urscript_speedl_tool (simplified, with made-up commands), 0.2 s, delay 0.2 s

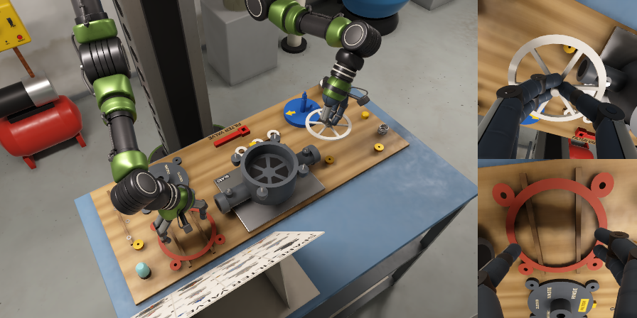R -180 836 430, 0 100 0, -85 0 -52, 90, tips 0 -54 146, 12 53 147, -12 53 147. L 224 750 704, 1 100 -1, -68 0 -73, 0, tips 0 10 145, 12 -3 145, -12 -12 147. Base. Camera 903, -4 79 61, 100 5 0

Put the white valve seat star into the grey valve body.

right: speedl(in_tool([0.000, 0.000, 0.000, 0.00, 0.00, 0.00]), a=5)
right: rq_move(72)
right: set_thumb([0.000, 0.000, 0.000])
right: set_index([0.000, 0.000, 0.000])
right: set_middle([0.000, 0.000, 0.000])
left: speedl(in_tool([-0.026, 0.232, -0.055, -0.02, -0.04, 0.29]), a=5)
left: rq_move(255)
left: set_thumb([0.000, 0.010, 0.005])
left: set_index([0.000, -0.005, 0.005])
left: set_middle([0.000, -0.010, 0.005])
set_base([0.000, 0.000, 0.00])
